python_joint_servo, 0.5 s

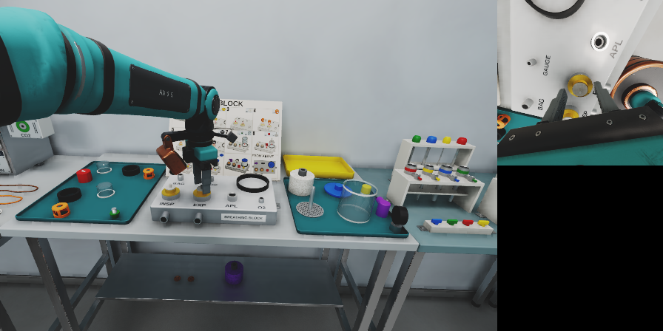R joints 33 -1 106 0 75 -137, 548 -316 92, 0 0 -100, -97 -24 0, 51. Camera -76 -241 436, 86 -29 -41, -30 -95 4
arm.servo_j([0.576, -0.013, 1.844, 0.001, 1.309, -2.394])
arm.gripper.move(0.051)

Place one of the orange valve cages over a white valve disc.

arm.servo_j([0.471, 0.033, 1.708, 0.001, 1.400, -2.290])
